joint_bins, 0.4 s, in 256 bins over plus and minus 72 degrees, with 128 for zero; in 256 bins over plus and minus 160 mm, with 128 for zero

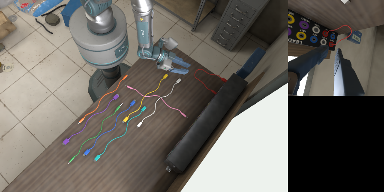R joints 14 38 137 -36 -63 7, 591 -10 154, 86 32 -39, -32 94 6, 23. Torso joints 258. Base. Camera 657 -610 1067, -18 34 -92, 87 50 1

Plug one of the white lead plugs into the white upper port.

147 141 95 41 127 160 65 128 128 128 128
